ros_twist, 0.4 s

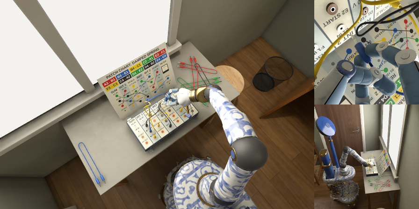R 538 -53 112, 55 55 -63, 44 45 77, 17, tips 0 28 102, 10 1 144, -10 -5 143. Base. Camera 262 207 995, 30 -22 -93, -58 -82 1

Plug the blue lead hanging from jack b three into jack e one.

twist: {linear: {x: 0.001, y: -0.001, z: -0.019}, angular: {x: 0.00, y: 0.00, z: 0.00}}
gripper: {position: 0.021}
thumb: {thumb_x: 0.000, thumb_y: 0.000, thumb_z: 0.000}
index: {index_x: 0.000, index_y: 0.000, index_z: 0.000}
middle: {middle_x: 0.000, middle_y: 0.000, middle_z: 0.000}
cmd_vel: {linear: {x: 0.000, y: 0.000}, angular: {z: 0.000}}
